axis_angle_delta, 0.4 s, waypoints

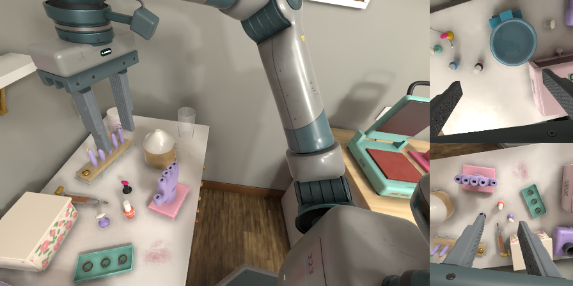R 535 -147 340, 0 0 -100, 16 99 0, 53. L 615 390 269, 0 0 -100, 0 -100 0, 128. Base. Camera 326 99 593, 7 -74 -67, -97 -20 12

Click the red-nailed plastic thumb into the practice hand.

right position: 8.1 -7.5 -7.0; rotation: 0.00 -0.01 -1.00 38.9; gripper: 3.8
left position: 0.0 0.0 0.0; rotation: 0.85 -0.53 -0.04 0.1
base: 0.0 0.0 0.0
